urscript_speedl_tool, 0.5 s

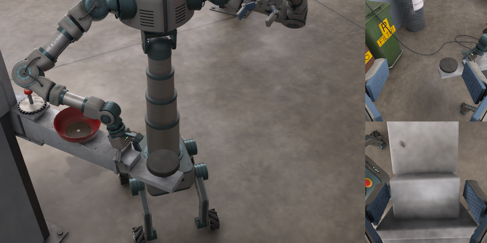R -196 1211 1146, 29 94 -16, -46 0 -89, 96. L 222 697 1276, -57 31 -76, -77 12 63, 96. Camera 1985, 0 66 75, 100 0 0

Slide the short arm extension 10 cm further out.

speedl(in_tool([-0.006, 0.000, 0.028, 0.01, 0.01, 0.00]), a=5) # right
rq_move(0) # right
speedl(in_tool([0.000, 0.000, 0.000, 0.00, 0.00, 0.00]), a=5) # left
rq_move(0) # left
